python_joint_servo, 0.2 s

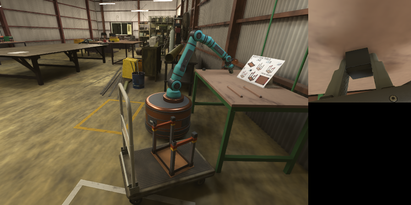R joints -19 18 105 2 23 -3, 850 278 739, 52 20 -83, -36 93 0, 33. Base. Camera -163 -1858 1214, -1 91 -40, 100 1 1
arm.servo_j([-0.336, 0.313, 1.839, 0.035, 0.395, -0.059])
arm.gripper.move(0.033)
base.move(0.000, 0.000, 0.000)

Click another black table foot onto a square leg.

arm.servo_j([-0.336, 0.313, 1.838, 0.033, 0.398, -0.057])
arm.gripper.move(0.000)
